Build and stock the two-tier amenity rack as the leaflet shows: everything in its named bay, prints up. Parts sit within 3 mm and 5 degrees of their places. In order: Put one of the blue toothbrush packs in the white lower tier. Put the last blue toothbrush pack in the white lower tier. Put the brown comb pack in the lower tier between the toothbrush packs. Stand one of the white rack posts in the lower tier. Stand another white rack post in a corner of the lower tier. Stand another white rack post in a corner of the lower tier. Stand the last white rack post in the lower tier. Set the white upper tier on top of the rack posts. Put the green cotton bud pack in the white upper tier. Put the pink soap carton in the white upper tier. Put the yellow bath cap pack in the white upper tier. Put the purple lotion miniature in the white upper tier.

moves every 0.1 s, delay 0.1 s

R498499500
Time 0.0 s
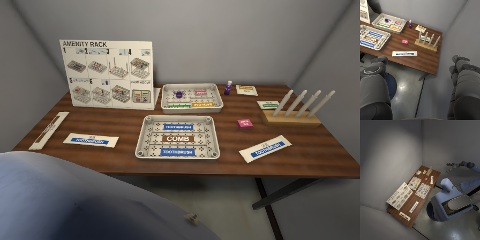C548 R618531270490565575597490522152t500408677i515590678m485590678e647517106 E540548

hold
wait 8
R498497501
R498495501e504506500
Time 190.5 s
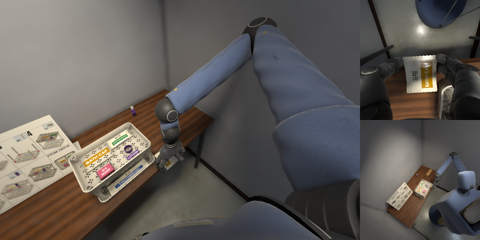C547 R489674335497600498420497440083t500448677i515548678m485559677e571539390 E485547

hold
Rt500502500i500498500
Rm500491501
Ri500498500
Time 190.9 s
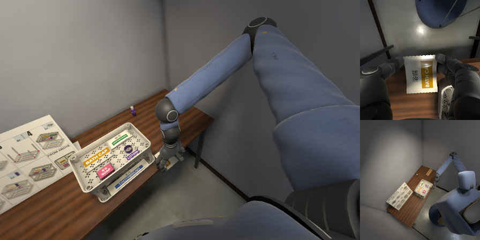C547 R489674335497600498420497440081t500450677i515546678m485559677e571539390 E485547

Rt500501500
Rt500501500m500490501
Ri500499500
Rt500501500
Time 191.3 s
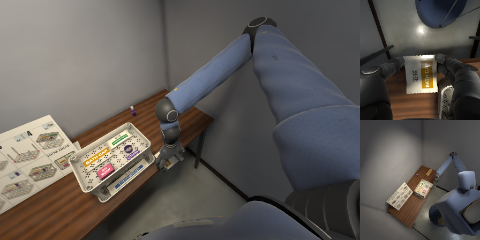C547 R489674335497600498420497440079t500450677i515545678m485559677e571539390 E485547

Rt500501500i500499500
Rm500491501
R501502499t500496500i500505500m500495501
R501501499t500489500i500513500m500500501
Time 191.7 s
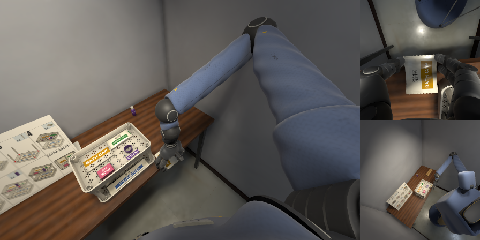C547 R489674335497600498420497440078t500451677i515545678m485559677e571539390 E485547

Rt500486500i500516500m500502501
R500500499m500502501
Rm500502501
R499499498m500502501
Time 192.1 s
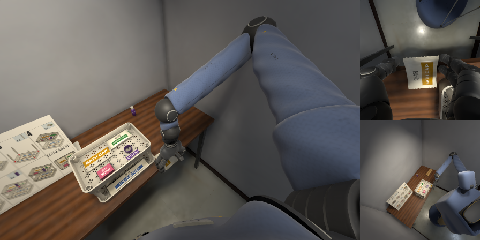C547 R489674336498600499420498441100t500438677i515560678m485561677e570538389 E485547

hold
R499498498m500502501
hold
R500498498
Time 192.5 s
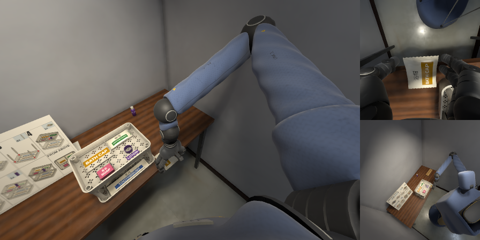C547 R489673335499600499420499441102t500437677i515561678m485562678e569538389 E485547

hold
R500498498500498499500m500499500
R499498498500494500500
R499498498501492500500
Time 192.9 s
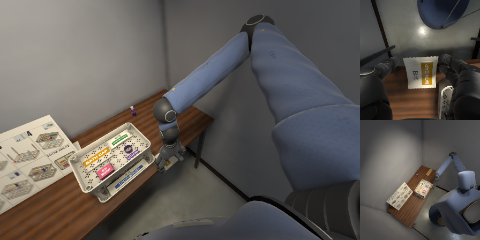C547 R490673335500600499420499440102t500437677i515561678m485563679e568537389 E485547

R499499498501491500500
R499499497500492500500
R500499498500494500500e502499499
R500499498500496500500
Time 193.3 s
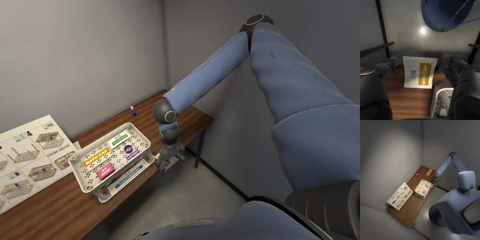C547 R489673335499600499429499430102t500437677i515561678m485562679e568537390 E485547

hold
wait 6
R500500499
R501502498501500499500
R500503498
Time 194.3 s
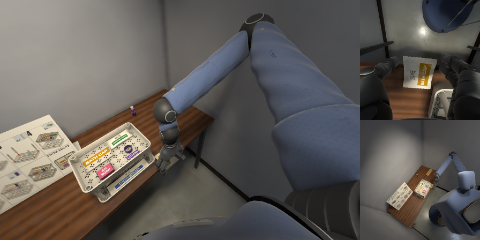C547 R489673334499600499431499428102t500437677i515561678m485562679e568536389 E485547

R499504498
hold
hold
hold
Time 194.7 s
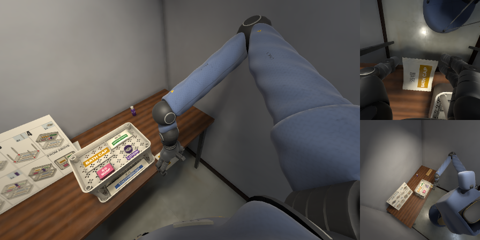C547 R490674334500600500431500428102t500437677i515561678m485562679e566538390 E485547

Rt500505500i500496500m500493500
Rm500491500
Ri500495500m500496500
Rt500502500i500495500m500496500
Rt500502500i500495500
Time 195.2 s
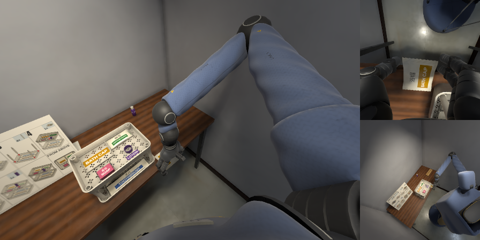C547 R490674334500600500431500428093t500441677i515557678m485555679e566538390 E485547

hold
Rt500503500
Rt500499500
Rt500501500i500499500m500499500
Rt500501500i500498500m500498500
hold
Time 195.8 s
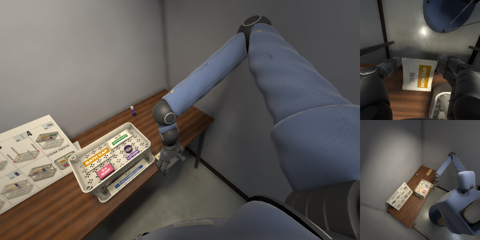C547 R490674334500600500431500428088t500443677i515552678m485554679e566538390 E485547

Rt500502500
R500499499500499500500m500498500
R501499498i500499500
R502499498500498500500m500497500
R503499498500497500500
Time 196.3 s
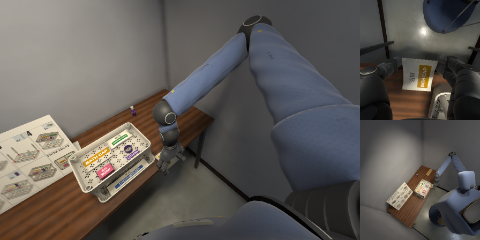C547 R490674334500600500431500427086t500444677i515551678m485553679e567538390 E485547

R503499498t500502500i500499500
R502499498500498500500
R501499498
Ri500499500
